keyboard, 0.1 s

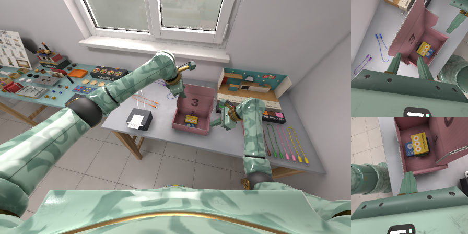R 204 544 340, -53 84 13, 25 0 97, 0. L 39 399 440, 38 87 32, 10 30 -95, 43. Base. Head 0 54. Camera 652, 0 81 58, 100 0 0

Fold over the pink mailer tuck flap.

L> d2 r6 w6 i2 e3 j1
